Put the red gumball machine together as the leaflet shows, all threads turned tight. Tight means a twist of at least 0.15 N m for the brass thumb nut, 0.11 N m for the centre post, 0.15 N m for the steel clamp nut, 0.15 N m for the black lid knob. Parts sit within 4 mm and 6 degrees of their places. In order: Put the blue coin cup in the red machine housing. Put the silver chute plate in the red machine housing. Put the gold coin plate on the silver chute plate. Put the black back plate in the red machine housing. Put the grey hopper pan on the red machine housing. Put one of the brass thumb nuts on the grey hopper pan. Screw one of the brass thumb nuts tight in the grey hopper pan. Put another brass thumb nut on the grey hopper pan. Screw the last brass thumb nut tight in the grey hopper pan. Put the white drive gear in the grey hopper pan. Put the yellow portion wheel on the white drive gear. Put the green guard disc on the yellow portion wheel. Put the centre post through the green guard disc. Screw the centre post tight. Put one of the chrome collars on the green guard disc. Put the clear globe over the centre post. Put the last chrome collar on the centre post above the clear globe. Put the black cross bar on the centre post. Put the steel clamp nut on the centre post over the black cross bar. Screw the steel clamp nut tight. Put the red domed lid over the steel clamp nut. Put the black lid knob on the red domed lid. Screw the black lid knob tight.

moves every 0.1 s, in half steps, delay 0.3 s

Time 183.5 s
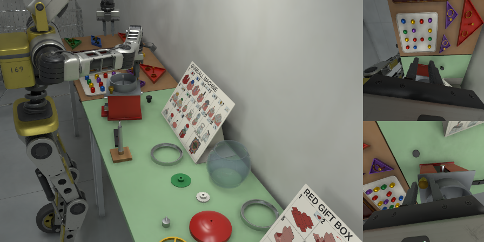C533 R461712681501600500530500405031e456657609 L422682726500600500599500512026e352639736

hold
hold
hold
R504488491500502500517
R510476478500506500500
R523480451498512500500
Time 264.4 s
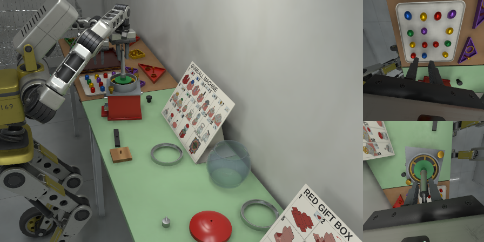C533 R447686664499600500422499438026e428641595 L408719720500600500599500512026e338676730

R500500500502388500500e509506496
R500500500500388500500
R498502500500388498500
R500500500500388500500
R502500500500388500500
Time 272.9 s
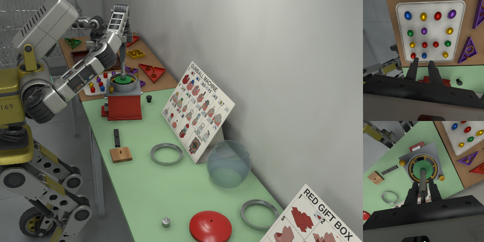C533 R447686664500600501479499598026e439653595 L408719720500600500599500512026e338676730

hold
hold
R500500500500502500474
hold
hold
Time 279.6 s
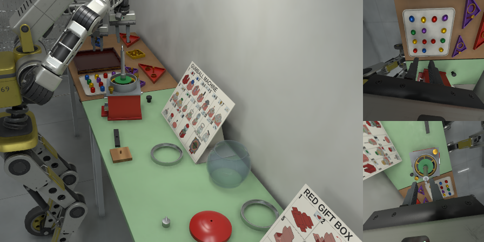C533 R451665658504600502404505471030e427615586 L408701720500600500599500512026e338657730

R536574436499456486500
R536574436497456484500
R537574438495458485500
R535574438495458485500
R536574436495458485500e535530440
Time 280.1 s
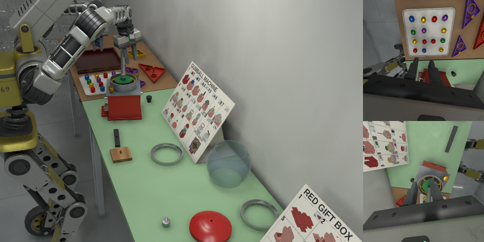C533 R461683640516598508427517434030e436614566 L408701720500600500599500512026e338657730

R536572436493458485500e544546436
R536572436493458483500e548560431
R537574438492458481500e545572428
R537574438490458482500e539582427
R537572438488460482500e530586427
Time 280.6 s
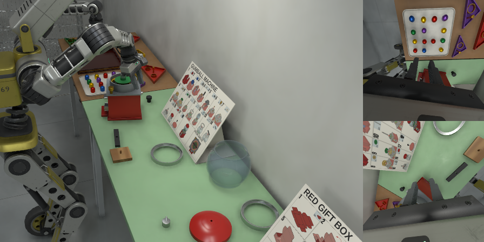C533 R471703623526596511462521410030e447625549 L408701720500600500599500512026e338657730

R539570437490460482500e520590425
R539572437488460482500e509582431
R537572438488462480500e498572437
R533568442488464480500e493568442
R530560447489468484500e488560451
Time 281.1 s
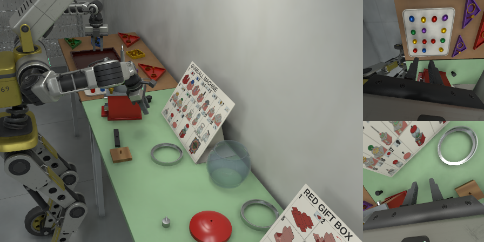C533 R481724606537592516503516401030e454648529 L408701720500600500599500512026e338657730

R528552458489474486500e489546465
R523544471492480489500e491540477 L500500500
R518530486495490495500
R512522498
R507512503
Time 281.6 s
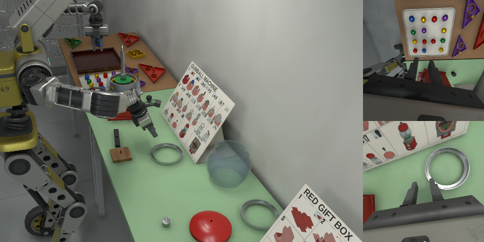C533 R490741592545587518534502406030e451663517 L408701720500600500599500512026e338657730

R502504502
hold
hold
hold
R507514505502500498500
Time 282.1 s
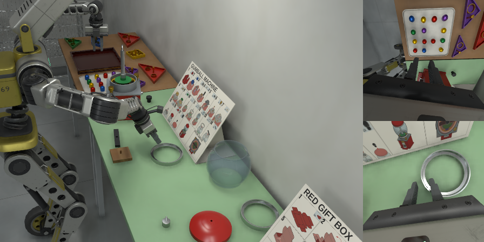C533 R492745591546587518537500407030e452665518 L408700720500600500599500512026e338657730

R516528507
R518534507
R518532507
R513528506
R509520504
R505508503
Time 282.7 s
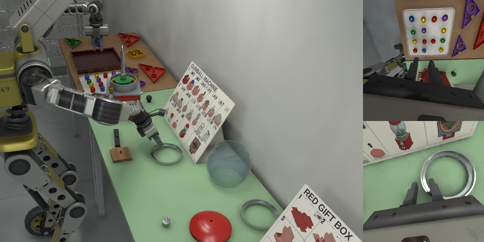C533 R495751592547586519537500407030e454668521 L408700720500600500599500512026e338657730

R502502500
hold
hold
hold
R500500500500500500470
hold
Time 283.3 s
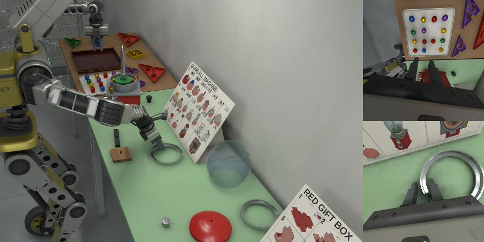C533 R497754593547586519537500407030e455670523 L408700720500600500599500512026e338657730

hold
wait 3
R498480502498498500500
R493456507498496500500
R480436520496486503500e498458498
R465426538493474505500
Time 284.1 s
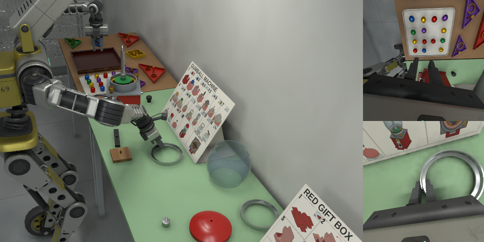C533 R497754593547586519537500407011e454669523 L408700720500600500599500512026e338657730

R454418548491468508500
R449416551491466508500
R449414551491464508500
R451414550493462505500e498452523
R451414552495462505500e496452523
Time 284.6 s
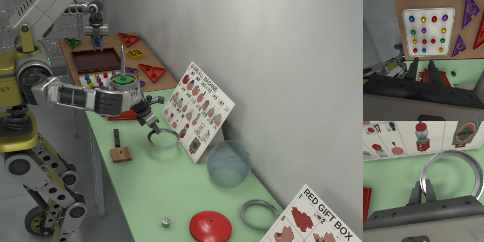C533 R489735602539589523555498416011e454657524 L408701720500600500599500512026e338657730

R449414553495464507500e497456527
R449414551497464507500
R451414550499464504500
R449414553499462504500
R449414553499462504500
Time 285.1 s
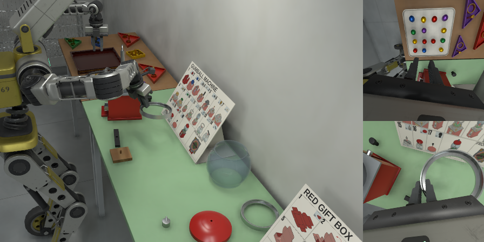C533 R474711616524593529580498441011e453645530 L408700720500600500599500512026e338657730

R449414551500464502500
R451412550504464501500
R451412552505462503500e494470540
R449414553505462503500
R447414553506464501500
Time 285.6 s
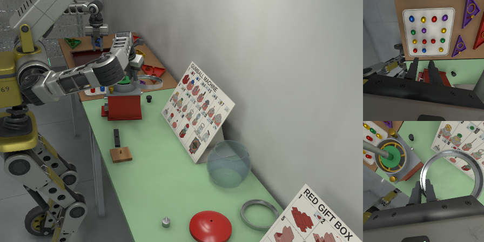C533 R460687630510593535596500472011e453637540 L408700720500600500599500512026e338657730

R447420553508462500500
R441450561510456500500
R436490566512454500500
R444542558512462500500
R460582543510472500500
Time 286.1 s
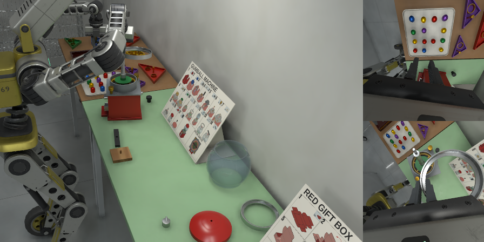C533 R446664645494591541600502509011e451631554 L408700720500600500599500512026e338657730

R473602528508480500500e521546514
R482606520506486501500e518544509
R490602510504492499500
R496596503
R500580500
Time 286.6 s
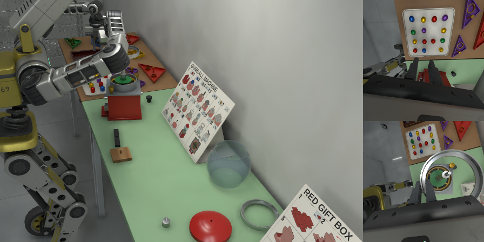C533 R434681657481587545592500538011e456642562 L408700720500600500599500512026e338657730

R500564500
R500546498
R500532498
R502516500
hold
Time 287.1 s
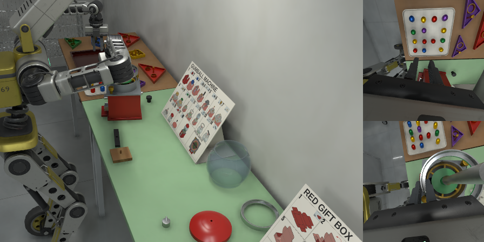C533 R432704658480587546591500541011e459651563 L408700720500600500599500512026e338657730

hold
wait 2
R500500500502500500500
R498502500502500502500
R500506500502500502500
R500508500
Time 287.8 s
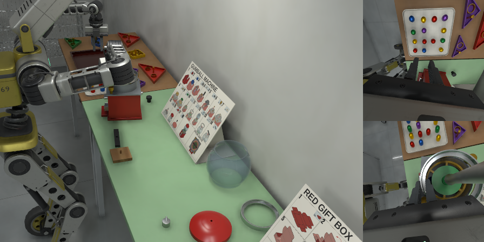C533 R433707658480587546591500540011e459652563 L408700720500600500599500512026e338657730

R500510500
R500510500
R500510500
R500510500
R500506500
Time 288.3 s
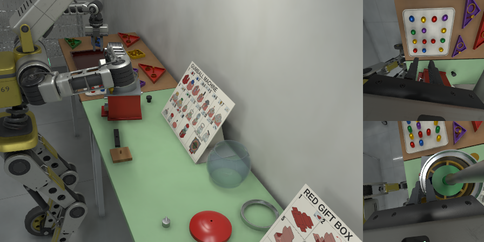C533 R432709658480586547591500540011e459654562 L408700720500600500599500512026e338657730

R500502500
hold
hold
R500502500500500500510
R500502500500500500508
hold
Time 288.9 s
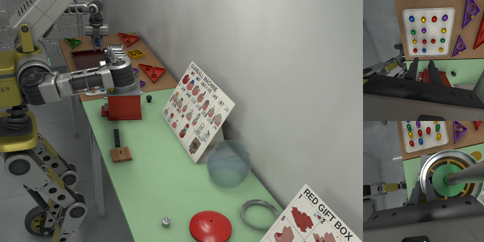C533 R432711658480586547591500540011e459654562 L408700720500600500599500512026e338657730

hold
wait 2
R500480500
R500456500
R500432500
R500416498 L502498498
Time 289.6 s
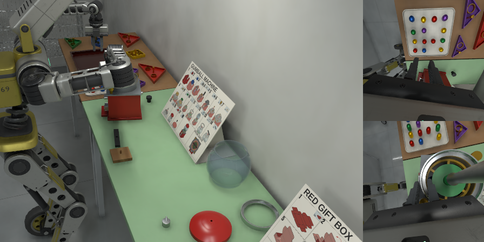C533 R432711658480586547591500540019e459654562 L408700720500600500599500512026e338657730

R502404498e487454494 L508484488
R503400495e485452495 L516466477
R513406475494500499500 L528448464
R527420452489500496500 L535434452
R541442431484500493500 L540424443
